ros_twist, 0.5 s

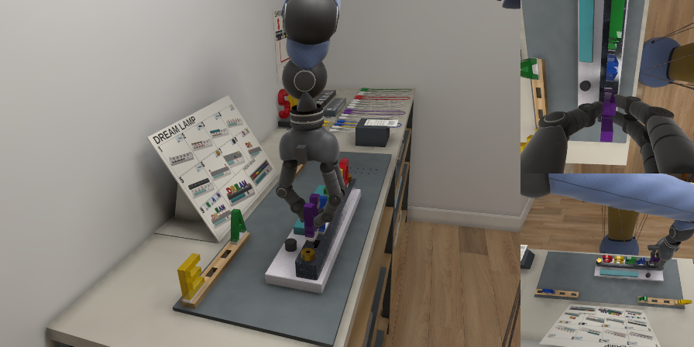R 573 154 1001, -1 0 -100, -100 0 1, 10, tips 0 -16 176, 15 16 178, -15 16 178. Base. Camera 372 836 1392, 37 -84 -39, -92 -37 -9

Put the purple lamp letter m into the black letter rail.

twist: {linear: {x: -0.005, y: -0.007, z: -0.027}, angular: {x: 0.02, y: 0.01, z: 0.02}}
gripper: {position: 0.000}
thumb: {thumb_x: 0.000, thumb_y: 0.000, thumb_z: 0.000}
index: {index_x: 0.000, index_y: 0.000, index_z: 0.000}
middle: {middle_x: 0.000, middle_y: 0.000, middle_z: 0.000}
cmd_vel: {linear: {x: 0.000, y: 0.000}, angular: {z: 0.000}}
